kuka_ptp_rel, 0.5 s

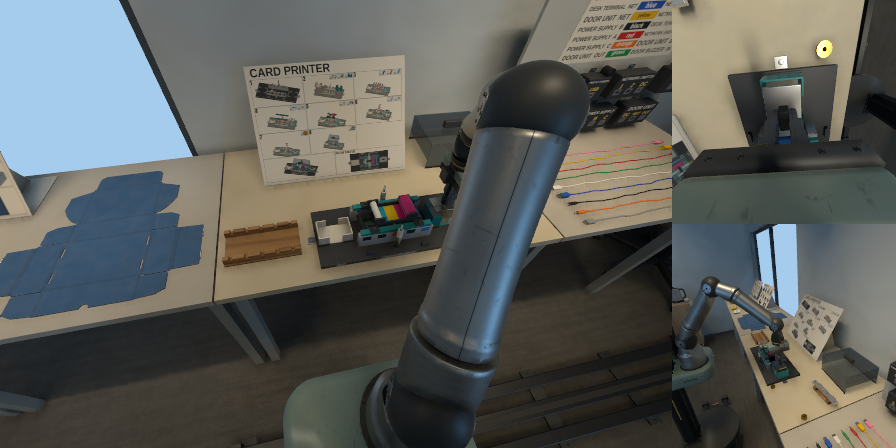R joints 30 33 -2 95 2 52 57, 503 -290 94, 0 0 -100, -100 0 0, 13. Torso joints 445. Base. Head -11 50. Camera 8 135 671, 62 -13 -77, -20 -98 0

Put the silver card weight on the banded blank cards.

PTP_REL {A1 0.02, A2 0.76, A3 -0.02, A4 0.55, A5 0.09, A6 -1.30, A7 -0.11}
GRIP(0.0)
